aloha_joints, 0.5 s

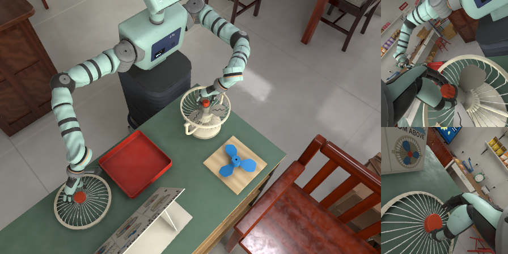R joints 79 110 -92 77 -121 65 -122, 415 -735 93, 0 0 -100, 23 -97 0, 58, tips 13 4 105, 18 75 106, 3 75 106. L joints 101 23 -56 66 147 -104 -25, 490 -89 182, 0 0 -100, 56 83 0, 36, tips 13 -15 104, 18 -63 105, 4 -64 105. Torso joints 176. Base. Camera 1000 -688 1230, -38 37 -85, 69 72 1
[1.755, 0.401, -0.973, 1.157, 2.567, -1.822, -0.439, 0.45, 0.013, -0.015, 0.104, 0.018, -0.063, 0.105, 0.004, -0.064, 0.105, 1.372, 1.917, -1.600, 1.349, -2.117, 1.133, -2.138, 0.72, 0.013, 0.004, 0.105, 0.018, 0.075, 0.106, 0.003, 0.075, 0.106, 0.176, 0.000, 0.000, 0.000]

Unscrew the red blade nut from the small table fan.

[1.753, 0.406, -0.974, 1.167, 2.557, -1.808, -0.425, 0.26, 0.013, -0.022, 0.104, 0.018, -0.056, 0.105, 0.004, -0.056, 0.105, 1.372, 1.917, -1.600, 1.349, -2.117, 1.133, -2.137, 0.72, 0.013, 0.004, 0.105, 0.018, 0.076, 0.106, 0.003, 0.075, 0.106, 0.176, 0.000, 0.000, 0.000]
